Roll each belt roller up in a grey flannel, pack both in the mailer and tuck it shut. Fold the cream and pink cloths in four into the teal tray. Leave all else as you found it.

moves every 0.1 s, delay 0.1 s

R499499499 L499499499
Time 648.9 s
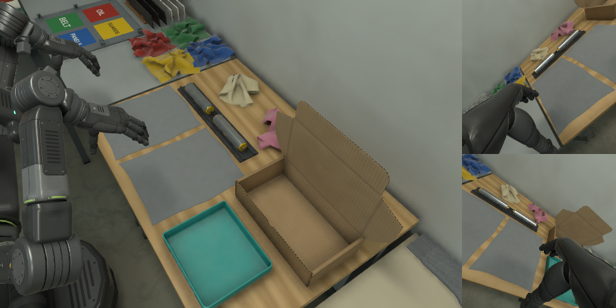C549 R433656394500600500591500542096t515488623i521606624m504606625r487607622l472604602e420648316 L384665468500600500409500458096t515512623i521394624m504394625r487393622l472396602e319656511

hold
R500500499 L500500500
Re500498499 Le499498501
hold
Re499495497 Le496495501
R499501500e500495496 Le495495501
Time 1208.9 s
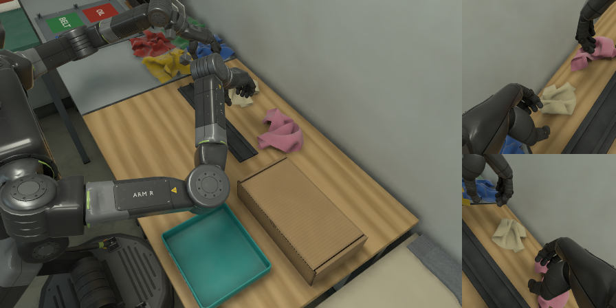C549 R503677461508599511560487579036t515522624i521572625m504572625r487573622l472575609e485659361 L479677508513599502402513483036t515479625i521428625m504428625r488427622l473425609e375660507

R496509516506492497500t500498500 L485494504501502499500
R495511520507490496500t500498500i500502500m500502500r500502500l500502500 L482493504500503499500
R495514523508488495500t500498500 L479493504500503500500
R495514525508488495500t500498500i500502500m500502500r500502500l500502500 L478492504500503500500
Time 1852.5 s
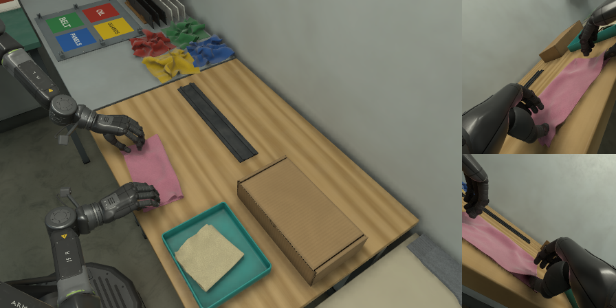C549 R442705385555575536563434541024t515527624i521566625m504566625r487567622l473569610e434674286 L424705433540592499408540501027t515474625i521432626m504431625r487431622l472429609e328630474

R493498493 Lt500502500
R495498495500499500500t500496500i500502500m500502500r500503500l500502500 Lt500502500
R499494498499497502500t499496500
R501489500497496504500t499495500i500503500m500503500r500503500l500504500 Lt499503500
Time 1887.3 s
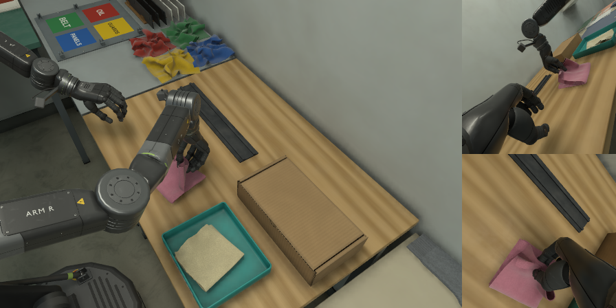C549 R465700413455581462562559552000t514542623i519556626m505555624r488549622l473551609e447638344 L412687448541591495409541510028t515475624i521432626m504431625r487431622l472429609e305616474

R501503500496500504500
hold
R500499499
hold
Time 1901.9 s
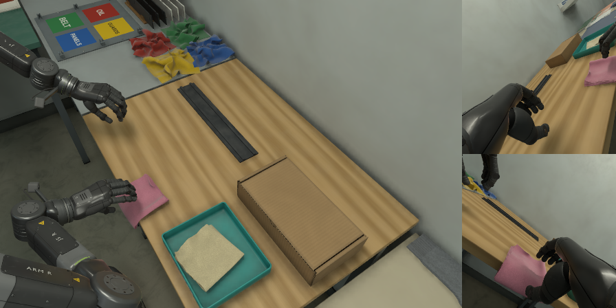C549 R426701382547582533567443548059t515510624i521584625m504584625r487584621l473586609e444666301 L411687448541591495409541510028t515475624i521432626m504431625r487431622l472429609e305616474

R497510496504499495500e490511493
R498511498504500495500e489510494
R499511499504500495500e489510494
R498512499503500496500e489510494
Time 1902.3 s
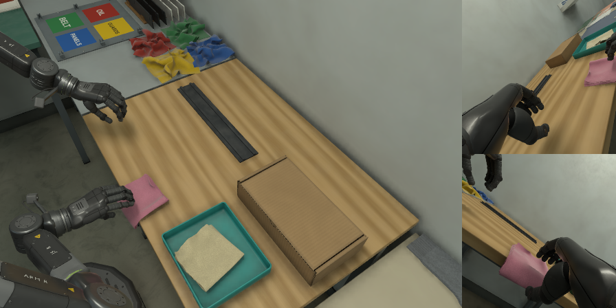C549 R424706382553576538561435544060t515509624i521584625m504584625r487585621l473587609e439671298 L411687448541591495409541510028t515475624i521432626m504431625r487431622l472429609e305616474

R499510498502500497500e490509494
R499507499502500498500e492507495
R500504499e495504497
hold
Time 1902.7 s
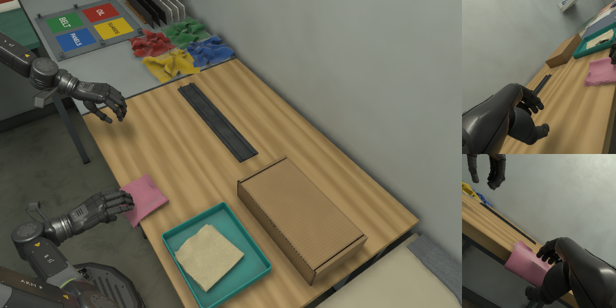C549 R424710381556572540559431543060t515509624i521584625m504584625r487585621l473587609e436674296 L411687448541591495409541510028t515475624i521432626m504431625r487431622l472429609e305616474

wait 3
R501499499
R502500499
hold
hold
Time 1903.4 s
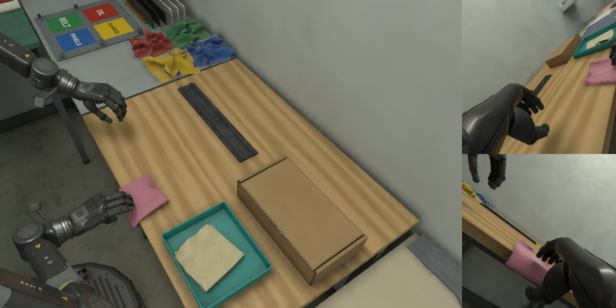C549 R424710382556572541559431542060t515509624i521584625m504584625r487585621l473587609e436674296 L411687448541591495409541511028t515475624i521432626m504431625r487431622l472429609e305616474

hold
R502501501501500499500t500498500i500502500m500502500r500502500l500502500
R504502502m500503500l500503500
R505504502501500499500t500497500i500503500m500503500r500503500
R505504502l500501500
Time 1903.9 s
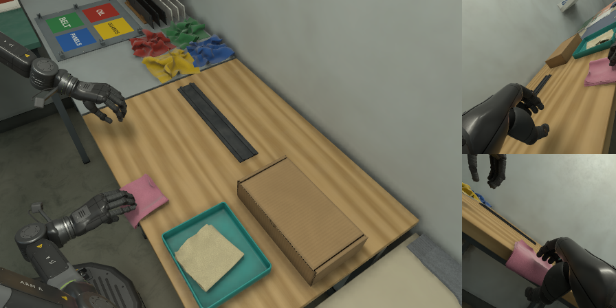C549 R426711382557571541558430542064t515508624i521586625m504587625r487587621l473589609e436674296 L411687448541591495409541510028t515475624i521432626m504431625r487431622l472429609e305616474

R504504503500500499500t500497500i500503500m500503500r500503500l500503499
R505503503500500499500m500502500
R507501504t500498500
R508500504
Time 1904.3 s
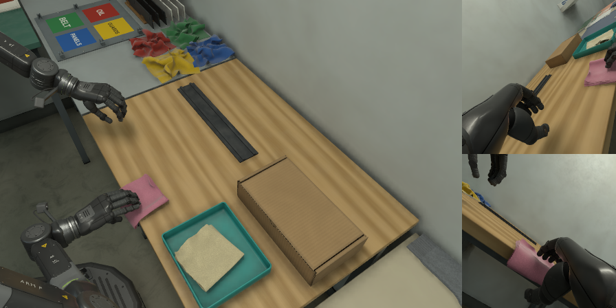C549 R428712384558570541557429542069t515505624i521589625m504589625r487590621l473591608e436674297 L411687448541591495409541510028t515475624i521432626m504431625r487431622l472429609e305616474

R509500505
R510500505
R510499505
R509498504t500501500r500498500l500499501
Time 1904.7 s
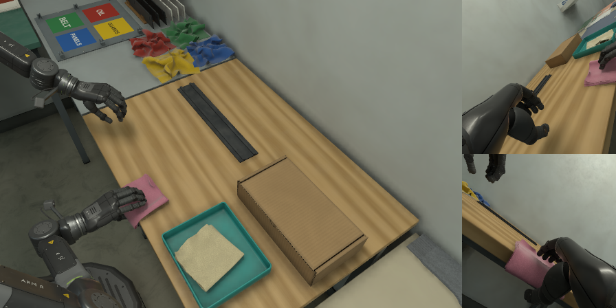C549 R431712387558571541557429542069t515505624i521589625m504589625r487590621l473592608e437673297 L411687448541591495409541510028t515475624i521432626m504431625r487431622l472429609e305616474

R505497503t500506500i500498500m500499500r500494500l500494501
R502495500t500503500m500498500r500498500l500499500e504497502
R500493499t500504500r500496500l499496500e504497502
R499493498t500509500i500495500m500496500r500496500l499497500
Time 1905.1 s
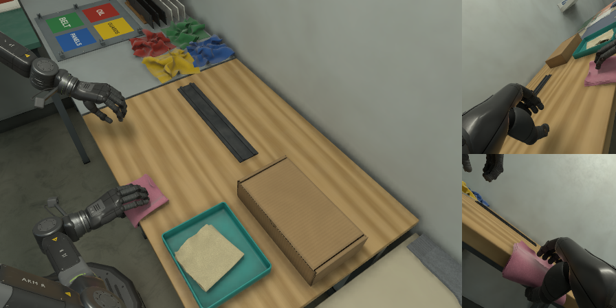C549 R433711387558570541557429542064t515508624i521587625m504588625r487586622l473588609e439672298 L411687448541591495409541510028t515475624i521432626m504431625r487431622l472429609e305616474

R499494498t500501500i500499500m500499500r500498500l500498500
R500494498t500506500i500497500m500498500r500497500l500497500
R500493498t500498500i500498500m500498500r501500500l501500500
R500493499t500503500m500499500r500497500l500497500
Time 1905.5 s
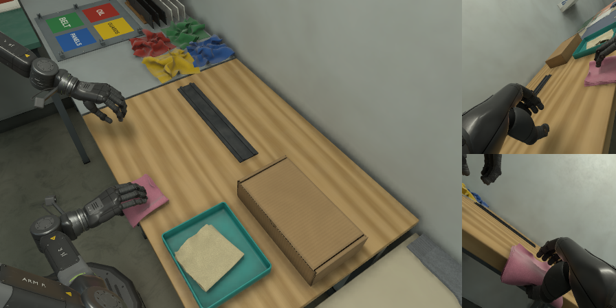C549 R432708387557571541557429542056t515513624i521584625m504585625r488582622l473584609e439671297 L411687448541591495409541511028t515475624i521432626m504431625r487431622l472429609e305616474

R500495499t501511499i500494500m500497500r500497500l500497500
R500496498500500501500t500503500i500496500m500495500r500496500
R499496498t500499500i500496500r500498500
R499495499499500501500i500496500m500495500r500497500l500497500
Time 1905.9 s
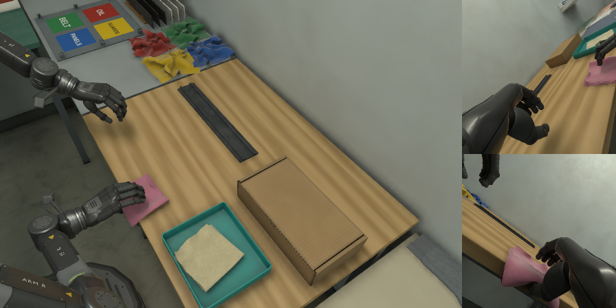C549 R432706387557571541558430542048t515517624i521579625m504580625r488579622l473581609e439671297 L411687448541591495409541510028t515475624i521432626m504431625r487431622l472429609e305616474

R499496499499500501500t500501500i500499500m500499500r500496500l500496500
R500496498499500501500t500509499i500496499m500499499r500496500l500496500
R500496498499500501500t500502500i500498500m500498500r500498500
R499496499t500504500i500495500m500495500r500496500l500497500
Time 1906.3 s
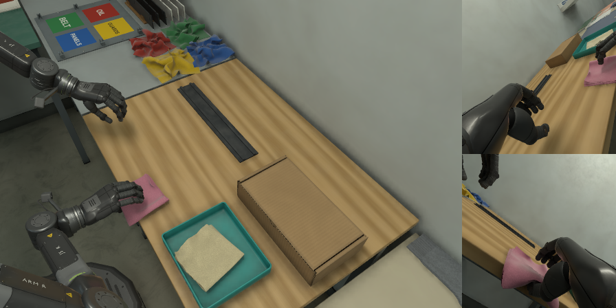C549 R431705386556573540559431543041t515521624i521575625m504578625r488575622l473577609e440670297 L411687448541591495409541510028t515475624i521432626m504431625r487431622l472429609e305616474

R499496499500500502500r500497500
R499496498m500495500
Rt500504500i500498500m500499500r500496500l500496500
R500499499499500500500t500510498i500495499m500498499r500496500l500495500
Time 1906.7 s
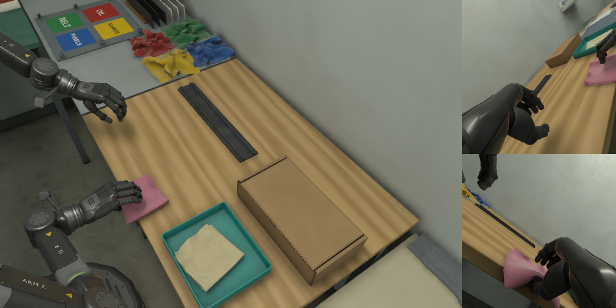C549 R431704386555574540560432543035t515522624i521571625m504573625r488571622l473574609e440670296 L411687448541591495409541510028t515475624i521432626m504431625r487431622l472429609e305616474

Rt500501500i500499500m500499500r500498500l500498500
R500499500500500500500t500498500i500501500r500503500l500502500
Rr500503500
hold
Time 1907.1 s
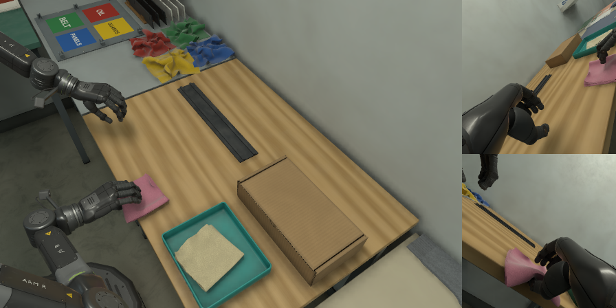C549 R431704386555574539560433544033t515523624i521571625m504572625r488571622l473573609e440670297 L411687448541591495409541510028t515475624i521432626m504431625r487431622l472429609e305616474

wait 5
R500500498r500497500l499497500
R500500498500500501500t500505500i500498500m500499500r500495500l499495500
Rt500502500i500499500m500498500r500498500l500498500
R500500499t500503500i500499500m500499500r500497500l500497500
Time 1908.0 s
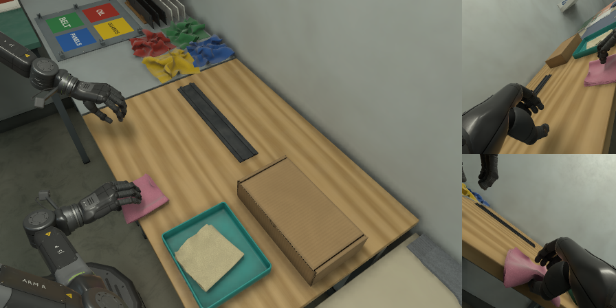C549 R431704386554574539560433544031t515525624i521570625m504571625r488568622l472570609e440670296 L411687448541591495409541510028t515475624i521432626m504431625r487431622l472429609e305616474

R500500498t501511497i500494499m500496499r500497500l500497500
R499500498500500501500t500503500i500496500m500496500
Rt500502501
Rt499499502i500497501m500497501r500497500l500497500
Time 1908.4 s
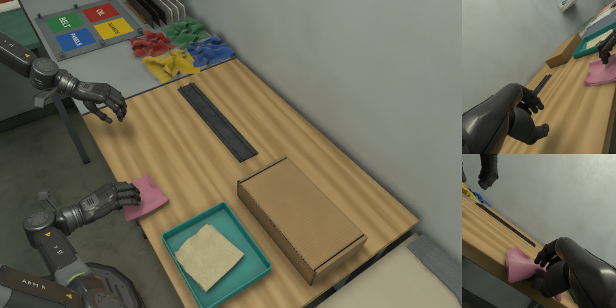C549 R430704386553575539561434544021t516531623i521566625m504567625r488565622l472567609e440670296 L411687448541591495409541510028t515475624i521432626m504431625r487431622l472429609e305616474

R500500499t500502501m500496501r500498500l500498500
R500500498499500501500t500506498i500497499m500498499r500496500l500496500
R499500498t501516495i500492497m500495498r500495500l500495500
R499500498t500503500i500496500m500495500r500497500l500497500e502498501
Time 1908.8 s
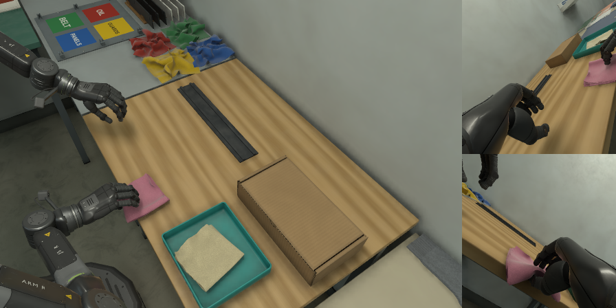C549 R430705385553576539561435544015t515533624i521562625m504564625r488562622l472564609e440670296 L411687448541591495409541510028t515475624i521432626m504431625r487431622l472429609e305616474

Rt500505499i500497500m500498500r500497500l500497500
R500500499t501513495i500492498m500496499
R500501499t503526489i499486495m500493497r500497500l500497500
R499501498500500501500t503522490
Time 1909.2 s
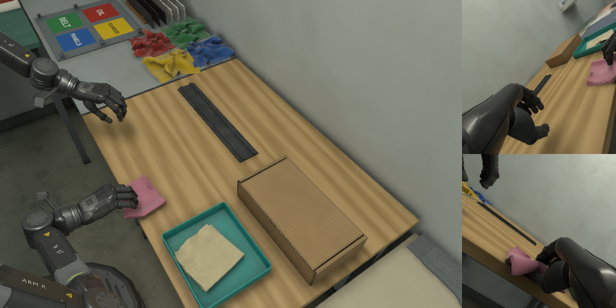C549 R430705385553576538561435544002t516542622i521559625m504559624r488558622l472560609e440670296 L411687448541591495409541510028t515475624i521432626m504431625r487431622l472429609e305616474

Rt503519491i499486495r500498500l500498500
R500500498t503520490i500484494m500494498r500498500l500498500
R500501498i500483494
Rr500498500l500498500
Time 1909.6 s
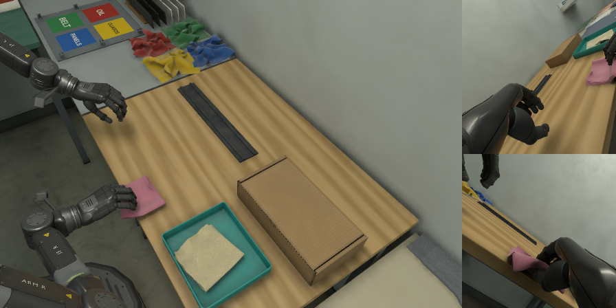C549 R429705385552576538562435544000t516544621i521560625m504558624r488555622l472557609e440670296 L411687448541591495409541510028t515475624i521432626m504431625r487431622l472429609e305616474

Rt502521490m501493497
Ri498483493
Rr500499500l500499500
Ri499482493m500493497
hold
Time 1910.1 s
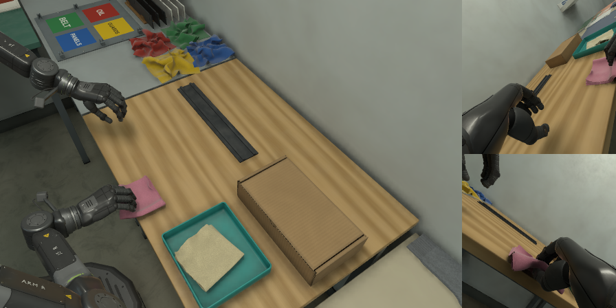C549 R429706385552576538562435544000t516544621i520560626m504557624r488554622l472556609e440670296 L411687448541591495409541511028t515475624i521432626m504431625r487431622l472429609e305616474

hold
Rt502522489r500499500
hold
R500498499
R501495500499500501500l500499500
R502492501
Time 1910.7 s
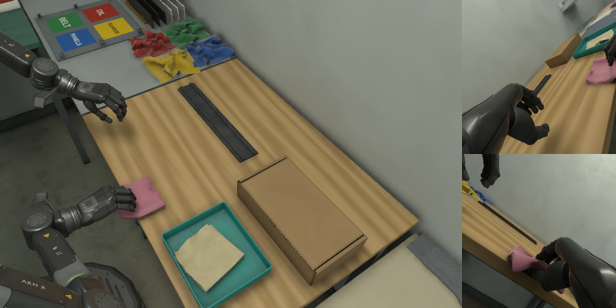C549 R429705385552576538562435545000t517544622i522560626m504557624r488552622l472555609e440670296 L411687448541591495409541511028t515475624i521432626m504431625r487431622l472429609e305616474

R503490501
R503489501
R504488502
R504487502
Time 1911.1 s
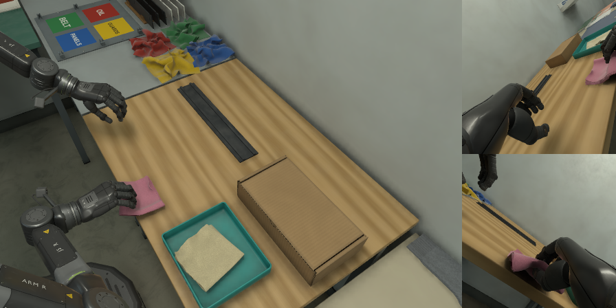C549 R430701386551577538562436545000t517544622i522560626m504557624r488552622l473554609e441669296 L411687448541591495409541510028t515475624i521432626m504431625r487431622l472429609e305616474

R505487501e507493503
R506487501500499499500
R506487501
R507487502500500499500
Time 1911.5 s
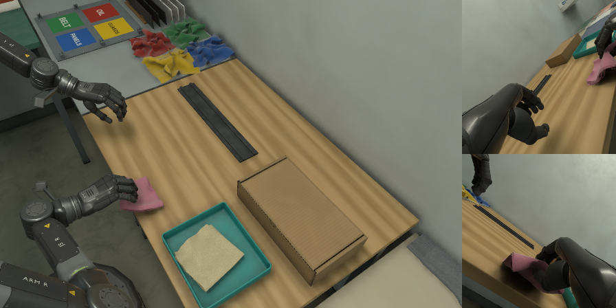C549 R432696387552577538562436546000t517544622i522560626m504557624r488552622l473554609e444666297 L411687448541591495409541510028t515475624i521432626m504431625r487431622l472429609e305616474

R508486502501500499500
R509485502501500499500
R510486502501500499500
R510486502501500499500
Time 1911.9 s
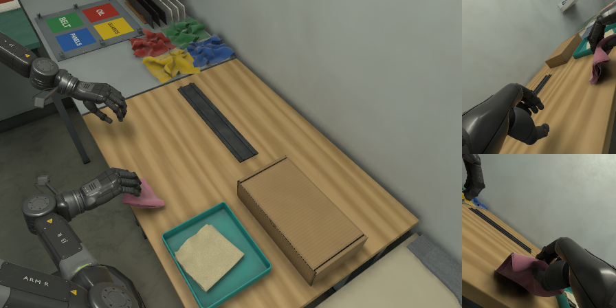C549 R436690388553576538561435545000t517544622i522560626m504557624r488552622l473554609e446664297 L411687448541591495409541510028t515475624i521432626m504431625r487431622l472429609e305616474

R510486502501500499500
R512486501e508490499
R514485500e509487497
R516485498e509486493
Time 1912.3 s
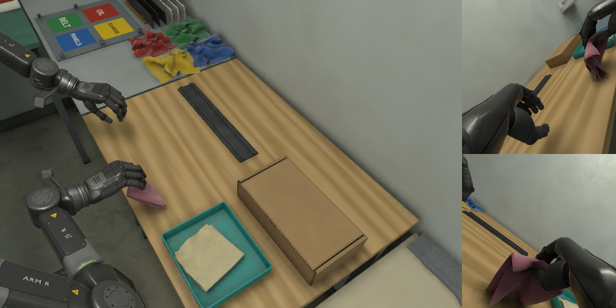C549 R440685389554575539560434545000t517544622i522560626m504557624r488552622l473554609e449660296 L411687448541591495409541510028t515475624i521432626m504431625r487431622l472429609e305616474

R518484496e509485490
R518486495500499500500
R518486495
R515488496
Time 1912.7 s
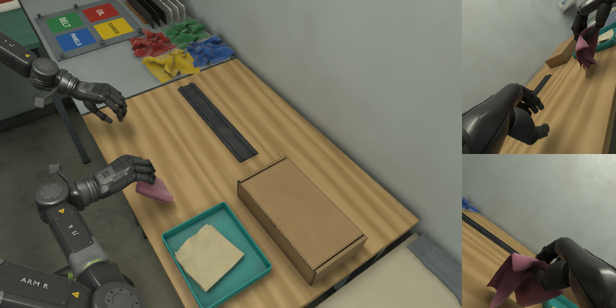C549 R448679388553575539560434545000t517544622i522560626m504557624r488552622l473554609e452654291 L411687448541591495409541510028t515475624i521432626m504431625r487431622l472429609e305616474

R512491496
R507495497
hold
hold
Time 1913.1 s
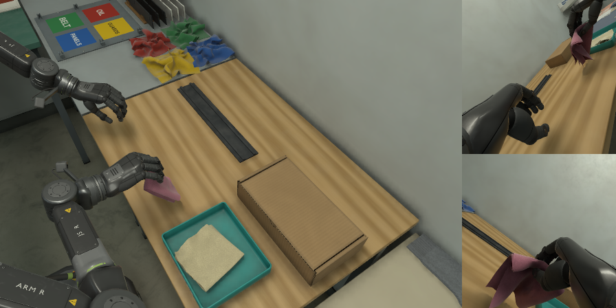C549 R452676387553575540560434545000t517544622i522560626m504557624r488552622l473554609e453651289 L411687447541591495409541511028t515475624i521432626m504431625r487431622l472429609e305616474

R500499499
R500499499500499500500
hold
hold
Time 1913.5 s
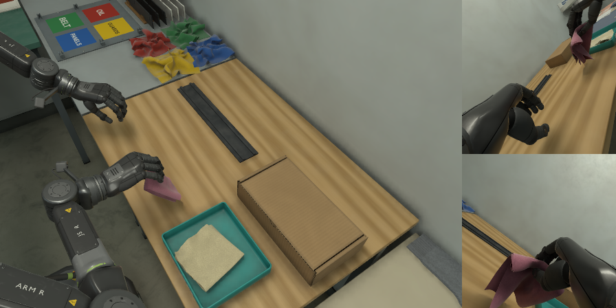C549 R452676387553575540559434546000t517544622i522560626m504557624r488552622l473554609e453651289 L411687448541591495409541511028t515475624i521432626m504431625r487431622l472429609e305616474

hold
hold
hold
hold
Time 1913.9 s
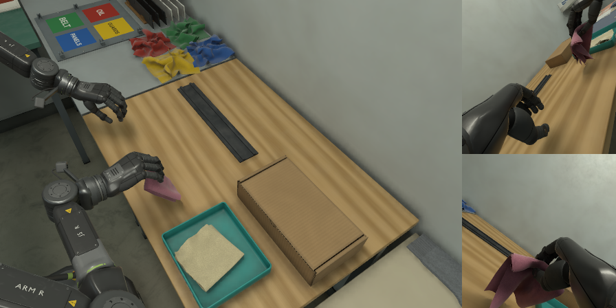C549 R452676387553575540559434546000t517544622i522560626m504557624r488552622l473554609e454651289 L411687448541591495409541511028t515475624i521432626m504431625r487431622l472429609e305616474

hold
R505498497
R509497495
R514496493
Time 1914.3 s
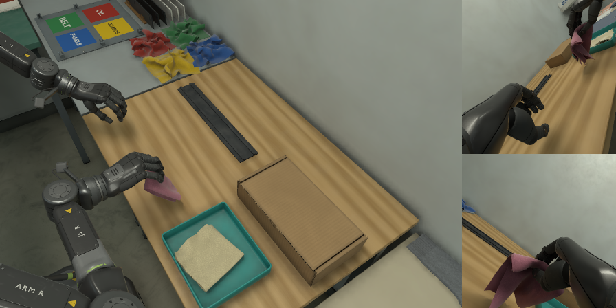C549 R453676386553575540559434546000t517544622i522560626m504557624r488552622l473554609e454650287 L411687448541591495409541510028t515475624i521432626m504431625r487431622l472429609e305616474

R516496491500501500500
R520495489e503487485
R521495489e503485483
R523495489500501501500e502485482
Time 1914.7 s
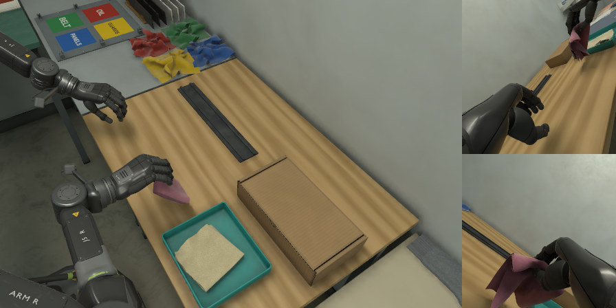C549 R460674383553575539560434545000t517544622i522560626m504557624r488552622l473554609e455645281 L411687447541591495409541511028t515475624i521432626m504431625r487431622l472429609e305616474

R524495488e500486481
R524495488e499487482
R524496488501501500500e499488483
R523497489
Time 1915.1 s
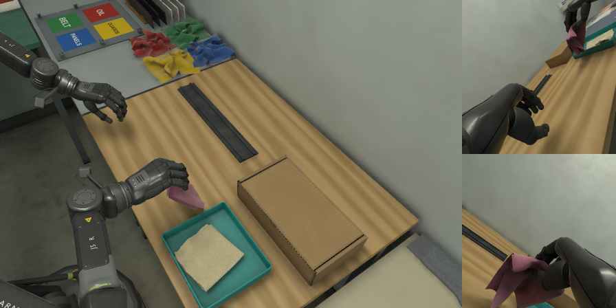C549 R470672378553575539561434545000t517544622i522560626m504557624r488552622l473554609e455640273 L412687447541591495409541510028t515475624i521432626m504431625r487431622l472429609e305616474

R522497490500501500500
R521498491
R521499491499501501500
R522500490500502501500
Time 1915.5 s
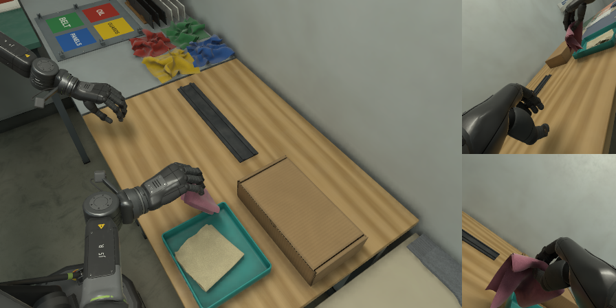C549 R480672374553576538562434544000t517544622i522560626m504557624r488552622l473554609e454636268 L412687447541591495409541511028t515475624i521432626m504431625r487431622l472429609e305616474

R523499491500502500500
R523500491499502501500
R522499491499503501500
R522499491500503501500e500492496
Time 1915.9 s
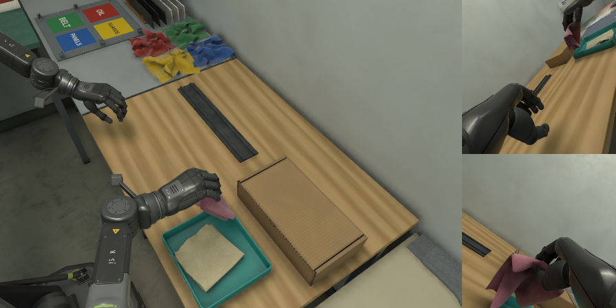C549 R489672371553577536564436542000t517544622i522560626m504557624r488552622l473554609e453634265 L412687447541591495409541511028t515475624i521432626m504431625r487431622l472429609e305616474

R522499492500502501500
R521499493499502501500
R519500494499502501500
R517500495499502501500
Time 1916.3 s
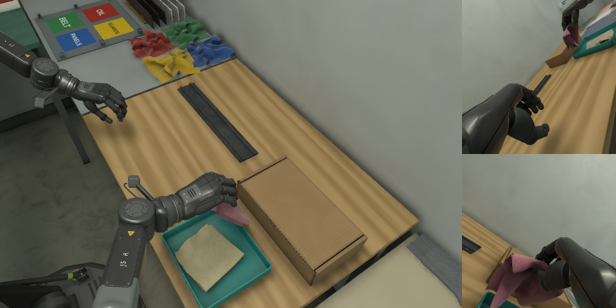C549 R498672368553578533566437541000t517544622i522560626m504557624r488552622l473554609e453631264 L412687447541591495409541511028t515475624i521432626m504431625r487431622l472429609e305616474

R515500496499502501500
R513500498499502501500
R512500499500502501500
R511502499500502501500
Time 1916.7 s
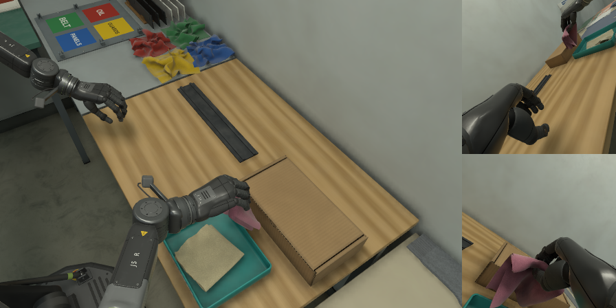C549 R505673366553579531568439540000t517544622i522560626m504557624r488552622l473554609e454631265 L412687447541591495409541511028t515475624i521432626m504431625r487431622l472429609e305616474

R510502499499501501500
R510503499499501501500
R509503499499501501500
R508504500500501501500
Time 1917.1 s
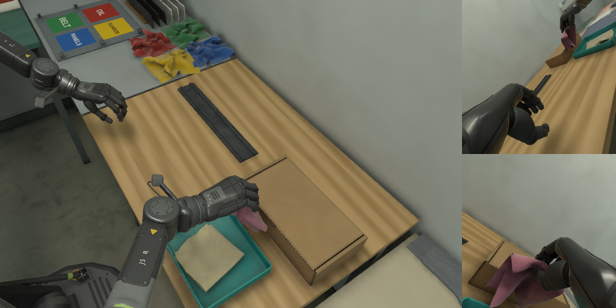C549 R510674366552580529570440539000t517544622i522560626m504557624r488552622l473554609e454631266 L412687447541591495409541511028t515475624i521432626m504431625r487431622l472429609e305616474

R507503502
R506503502500501500500
R506502503
R506501503
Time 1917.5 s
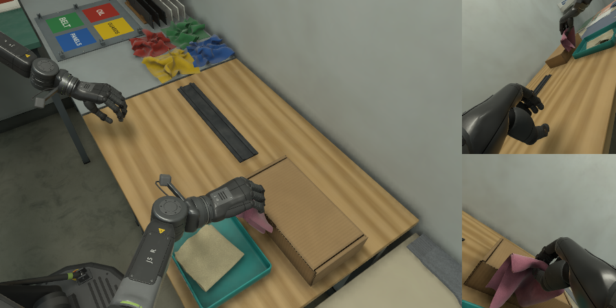C549 R513676367552581528571441538000t517544622i522560626m504557624r488552622l473554609e455632269 L412687447541591495409541511028t515475624i521432626m504431625r487431622l472429609e305616474

R506501503
R505502502
R503503501
R502504500e502498503
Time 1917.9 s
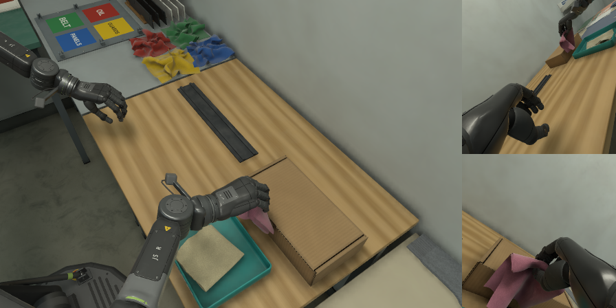C549 R515677368552581528571441538000t517544622i522560626m504557624r488552622l473554609e456633270 L412687447541591495409541511028t515475624i521432626m504431625r487431622l472429609e305616474

R501505500e501499501
R500506500
R500508500
R500507500
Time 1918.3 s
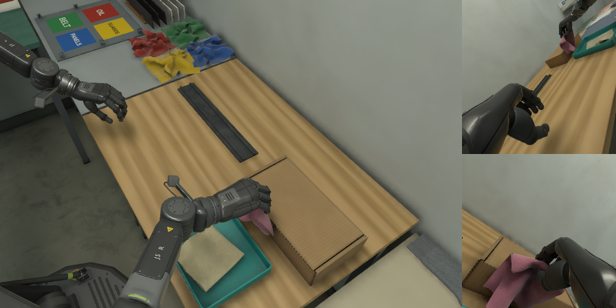C549 R516680368552581528571441538000t517544622i522560626m504557624r488552622l473554609e456634271 L412687447541591495409541511028t515475624i521432626m504431625r487431622l472429609e305616474

R500507500
R499506500
R499504500
hold
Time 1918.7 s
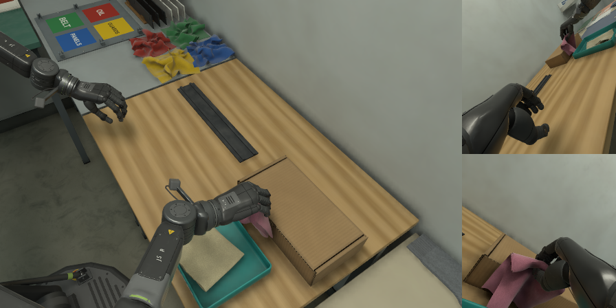C549 R516683369552581528571441538000t517544622i522560626m504557624r488552622l473554609e456635272 L412687447541591495409541511028t515475624i521432626m504431625r487431622l472429609e305616474

R500499499
hold
hold
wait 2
R498499499
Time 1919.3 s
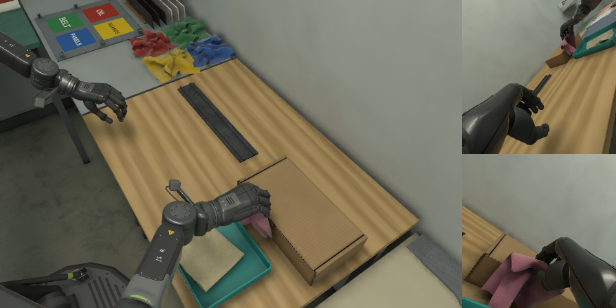C549 R516684368552581528571441538000t517544622i522560626m504557624r488552622l473554609e456635272 L412687447541591495409541511028t515475624i521432626m504431625r487431622l472429609e305616474

hold
hold
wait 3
R499499499
R497500498500499500500
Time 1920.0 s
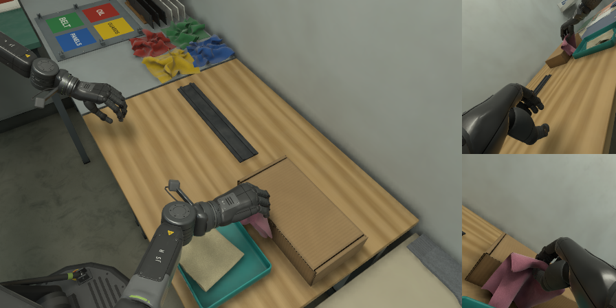C549 R516684368552581528571441538000t517544622i522560626m504557624r488552622l473554609e456635272 L412687447541591495409541511028t515475624i521432626m504431625r487431622l472429609e305616474

R496501496
R496502495501499499500
R495502495501499499500
R495502495500498499500
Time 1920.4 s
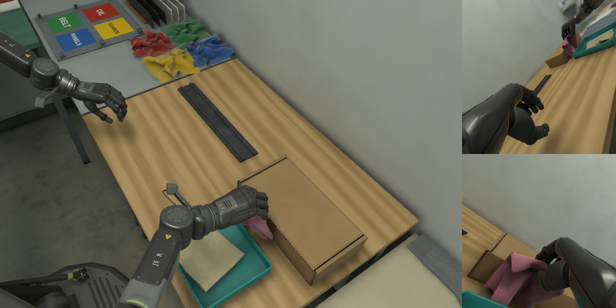C549 R514685367552580530570440539000t517544622i522560626m504557624r488552622l473554609e455636270 L412687447541591495409541511028t515475624i521432626m504431625r487431622l472429609e305616474

R495502495500498499500
R495502494501499499500
R494501494501499499500
R494501494501498498500
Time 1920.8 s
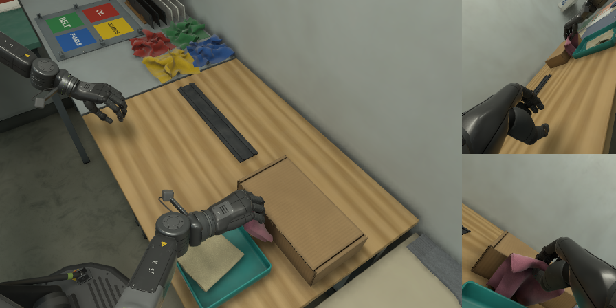C549 R512686365553579531568439540000t517544622i522560626m504557624r488552622l473554609e453636267 L412687447541591495409541511028t515475624i521432626m504431625r487431622l472429609e305616474

R494501493501498498500
R494501492501498498500
R494501493502498498500
R494500493502498498500
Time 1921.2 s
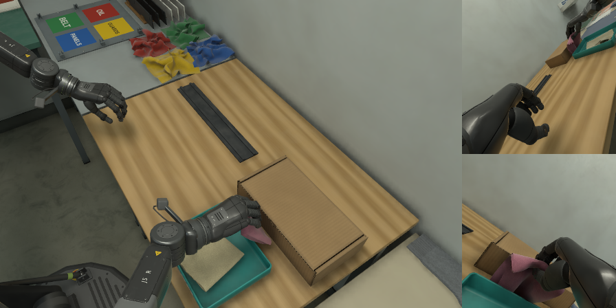C549 R510686362554577534565436541000t517544622i522560626m504557624r488552622l473554609e451637264 L412687447541591495409541511028t515475624i521432626m504431625r487431622l472429609e305616474

R493501492501498498500
R493501493501498497500
R494501493502499497500
R494502493502499498500e497498494
